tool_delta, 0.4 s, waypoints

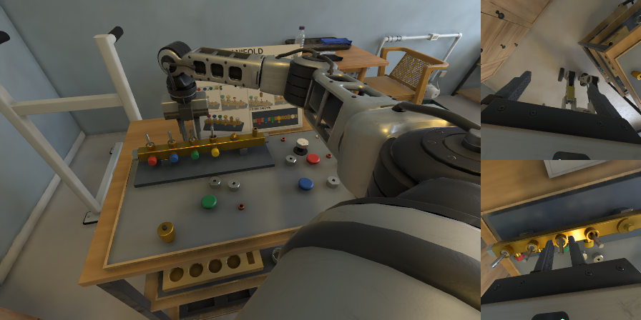R -141 357 482, 0 100 0, 98 0 20, 28. L -425 196 -60, 0 100 0, 69 0 73, 110. Base. Head -47 43. Camera 1269, 0 69 73, 100 0 0

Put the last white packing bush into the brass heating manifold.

R515501490500500504500
